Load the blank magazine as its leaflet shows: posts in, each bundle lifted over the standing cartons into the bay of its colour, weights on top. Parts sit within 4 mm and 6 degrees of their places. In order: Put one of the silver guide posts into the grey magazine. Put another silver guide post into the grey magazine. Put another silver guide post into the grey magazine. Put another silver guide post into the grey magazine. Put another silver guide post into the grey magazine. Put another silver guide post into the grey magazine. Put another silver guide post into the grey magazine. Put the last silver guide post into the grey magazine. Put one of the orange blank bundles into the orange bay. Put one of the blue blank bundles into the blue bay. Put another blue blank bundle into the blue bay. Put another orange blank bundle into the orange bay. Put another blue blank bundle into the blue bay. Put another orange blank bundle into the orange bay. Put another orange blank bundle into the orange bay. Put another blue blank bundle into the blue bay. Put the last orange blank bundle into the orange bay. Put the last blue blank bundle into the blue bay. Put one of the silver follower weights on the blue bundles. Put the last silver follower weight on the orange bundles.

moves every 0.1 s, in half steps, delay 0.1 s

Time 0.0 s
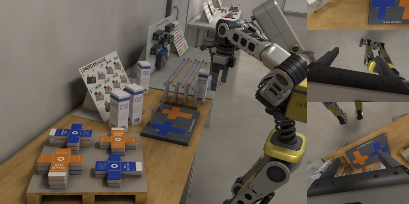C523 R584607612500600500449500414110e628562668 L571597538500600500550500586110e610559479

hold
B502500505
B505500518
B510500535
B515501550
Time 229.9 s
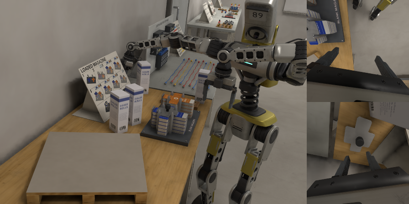C523 R463670736476597492530500405049e543596720 L580627561500600501584500446110e640555525

R502542501
R500548500
R501540503502502501500
R500526500
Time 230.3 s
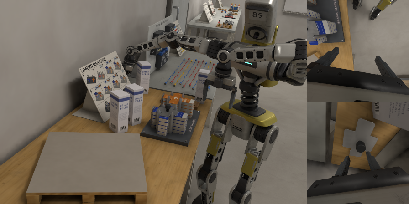C523 R463678736476597492530500405049e537595715 L580627562500600500584500446110e639555525

R499512497
R498504499
hold
R500500500500500500460
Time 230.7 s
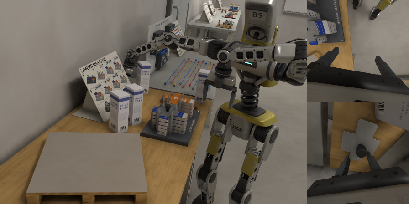C523 R463682736475597493529500404049e535596712 L580627562500600501584500446110e640555525

hold
hold
hold
hold
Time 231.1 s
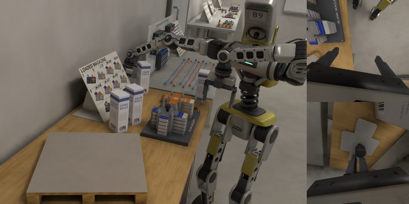C523 R463681736475597493529501404009e535596712 L580627561500600501584500446110e640555525

hold
R500486500500500500540
R500472500500500500540
R503458499498500499530
R501452498
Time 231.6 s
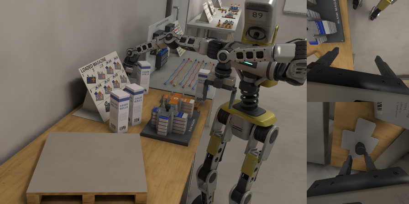C523 R463679736475597493529501404048e537595715 L579627561500600501584500446110e639555525

R500460500500500500500e524496525
R501474503
R501488503
R500496500
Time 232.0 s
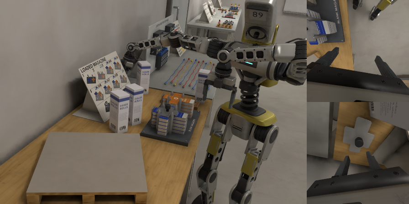C523 R463670736475597492529500404050e542595720 L580627561500600501584501446110e639555525

hold
R500500500
R500500500
R506504499502496497500
R513508499504494491500
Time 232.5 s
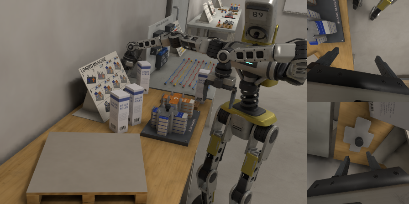C523 R463669736475597492529500404050e543595720 L580627562500600501584500446110e639555525

R518512498505492484500
R524514497507490483500
R524514497507488483500
R521516497507490483500
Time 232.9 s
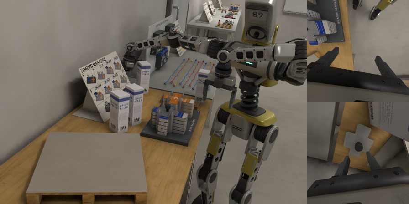C523 R467672736485599495535500406050e540594718 L579627561500600501584500446110e639555525

R514524497505492489500
R508536498503496495500e483512482
R504536501502498497500e487518484 Le500504500
R500528500
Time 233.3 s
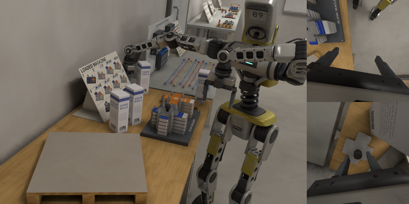C523 R470677735494600498541500409050e537595714 L580627561500600500584500446110e639555525

R502518501
hold
hold
R500500500500500500460
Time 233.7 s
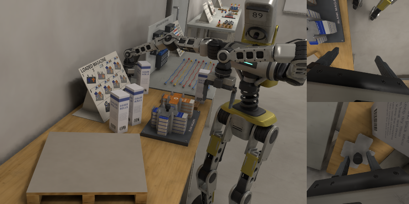C523 R471681735495600498541501409050e535597712 L580627561500600500584500446110e640555525

R500500500
hold
hold
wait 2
R500484500
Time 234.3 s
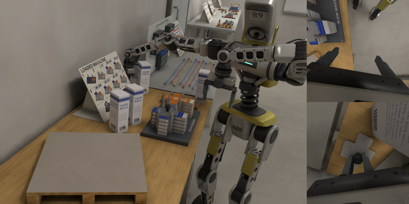C523 R471681735495600498541500409025e535597712 L580627562500600501584500446110e640555525

R500466500
R500440500
R501416498
R501402498
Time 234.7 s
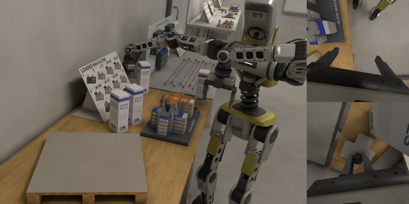C523 R470672735495600498541501409025e538595716 L579627562500600500584500446110e640555525

R500396500
R499394502
R500394500
R501394498
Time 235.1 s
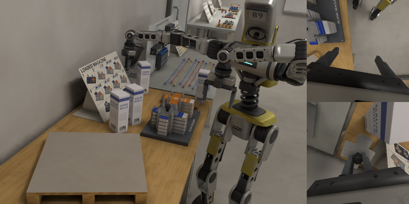C523 R470649735495600498541500409025e544593721 L579627562500600500584500446110e639555525

R503394492500498500500
R506400480500490500500
R510408463500484500500
R515428445500476500500
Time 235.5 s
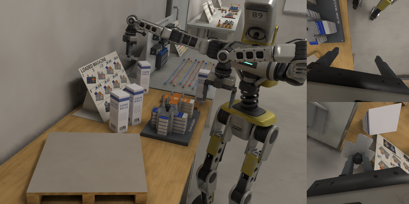C523 R472627733495600498545500410025e543591721 L579627562500600500584500446110e640555525

R519450431500468500500
R523472424500464500500
R525488418498464499500
R527498415499462497500
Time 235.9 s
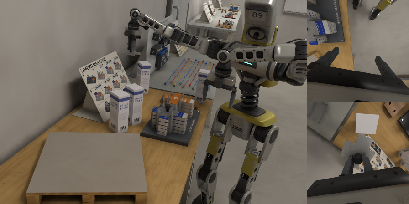C523 R476617718495600497564501423025e545591722 L579627562500600500584500446110e640555525

R525500411499462497500
R522502409498462499500
R516502403498462499500
R510502397498462499500
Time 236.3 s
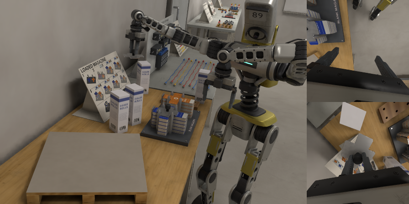C523 R481617700496600496582501443025e546591723 L579627562500600500584500446110e640555525

R504500392499462497500
R499500392500464500500
R495500391500468500500
R493502397500470500500
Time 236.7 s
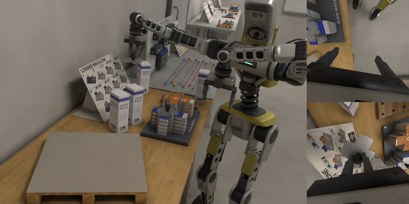C523 R481617677498600495595501467025e539590717 L579627562500600500584500446110e640555525

R490506405498472499500e461488453 Le501500498
R492514421498478499500e473486461
R495518439499482502500e478492469
R497522465
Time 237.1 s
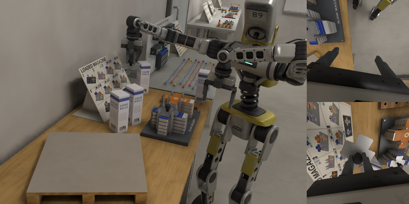C523 R479620657499600495599500486025e531588707 L579627561500600501584500446110e639555525

R498520484500496500500
R501510496
R501502498
hold
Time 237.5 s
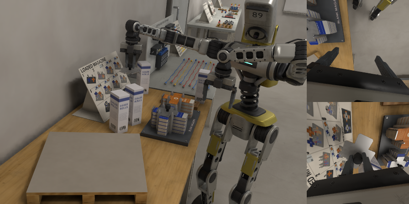C523 R479624654499600495599500489025e529588705 L579627562500600501584500446110e639555525

hold
B496500500
B485500500
B475500500
B473500500
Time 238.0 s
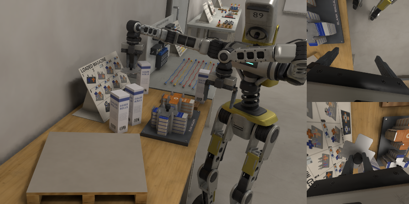C523 R481624656500600495599500489025e531588707 L582627564500600501584500446110e641555526

B483500500
hold
hold
hold
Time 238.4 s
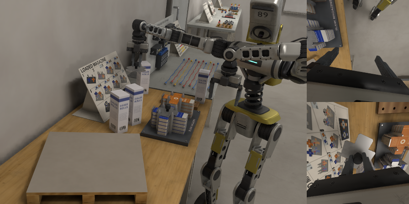C523 R486624661499600495599500489025e537588712 L587627569500600500584500446110e647555532

hold
hold
hold
R513500494500498500500
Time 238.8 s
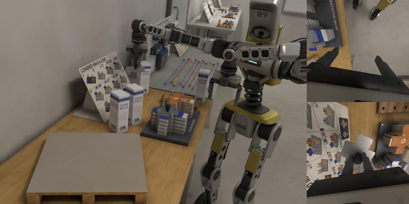C523 R486624661499600495599500489025e537588712 L587627568500600501584500446110e647555531

R532504492500494500500
R553508485500488500500
R572512478500482500500
R587516473500480500500
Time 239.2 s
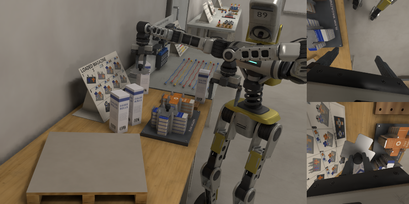C523 R494625658499600495600501496025e538589714 L587627568500600501584500446110e647555531

R595516472500480500500
R598516471501478498500
R599518469499478497500
R597518468499478497500
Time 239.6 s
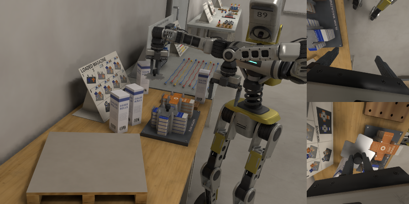C523 R515630651500600495599501512025e542590719 L587627568500600501584500446110e647555531

R596518470500478500500
R592518472500478500500
R584520474501480498500
R565528478499486497500
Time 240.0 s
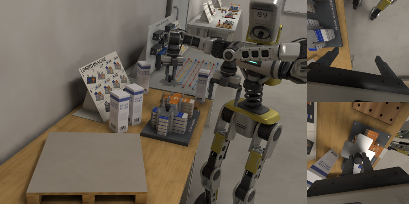C523 R535634645501600495596501528025e542590719 L587627568500600501584500446110e647555531

R545536486498490499500
R523538494
R509534497500498500500
R503528499
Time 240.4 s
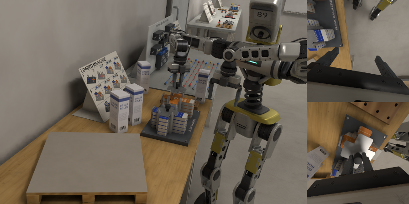C523 R544642642501600495594501534025e541591717 L587627568500600500584500446110e647555531

R500520500
R500510500
hold
hold
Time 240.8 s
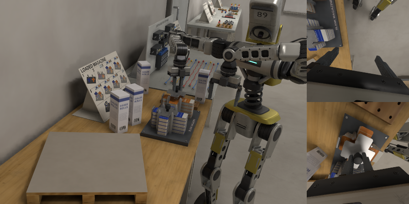C523 R544646642502600495594500534025e541592717 L587627568500600501584500446110e647555531

hold
R500506500502500501500
R502516501
R502524501
R500524500
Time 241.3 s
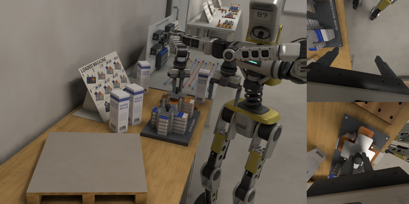C523 R544649642501600496594500534025e540592717 L587627568500600501584500446110e647555531

R500522500
R500520500
R500510500502500501500
hold
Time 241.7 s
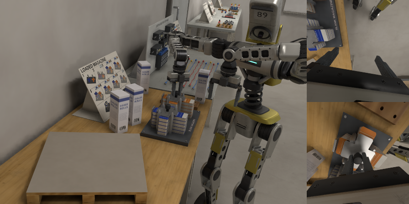C523 R544654642501600496594501534025e540593717 L587627568500600501584500446110e647555531

hold
hold
R500500500500500500510
hold
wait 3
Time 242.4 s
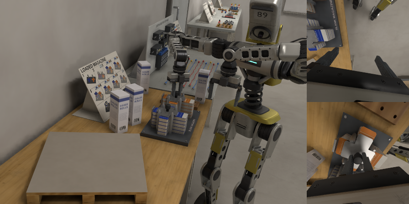C523 R544654642501600496594501534025e540593716 L587627568500600501584500446110e647555531

hold
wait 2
R500484500
R498466499
R492450497
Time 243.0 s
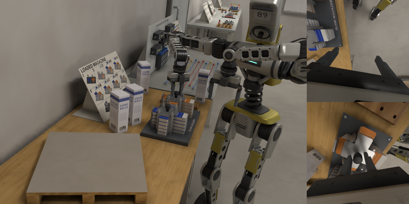C523 R544653642501600496594501534035e540593716 L587627568500600501584500446110e647555531

R480442494
R459452485503500499500e486486481 Le500500500
R438468478503500499540
R419478471504500501540
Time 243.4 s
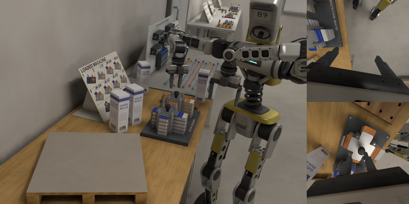C523 R539642641501600497594500534035e539591714 L587627568500600500584500446110e647555531

R411484468503500502540
R417490470503500502539
R430496476
R451500484
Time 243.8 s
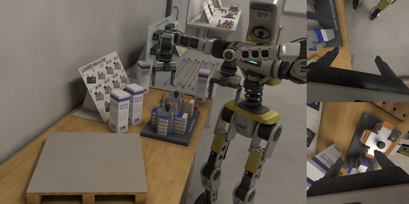C523 R521638634501600499594500534108e533590705 L587627568500600500584500446110e647555531

R469502489
R484502495
hold
R500500500502500501500
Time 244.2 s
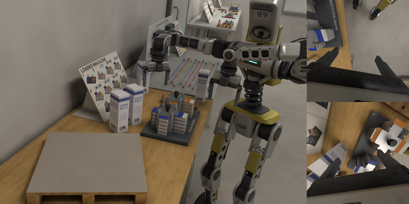C523 R514638632500600500594500534110e531590701 L587627568500600500584500446110e647555531

hold
hold
hold
hold
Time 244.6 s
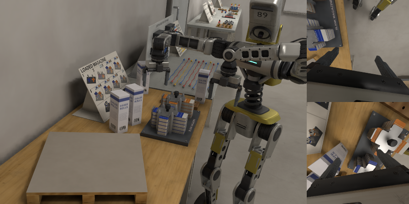C523 R514638632500600501594500534110e531590701 L587627568500600501584500446110e647555531

hold
hold
hold
hold
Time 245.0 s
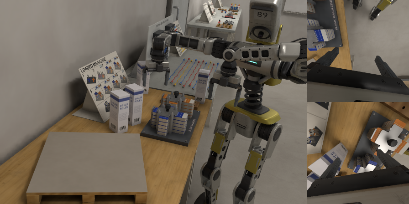C523 R514638632500600500594500534110e531590701 L587627568500600501584500446110e647555531

hold
hold
hold
hold
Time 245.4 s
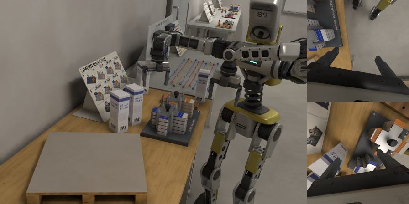C523 R514638632500600500594500534110e531590701 L587627568500600501584500446110e647555531

done
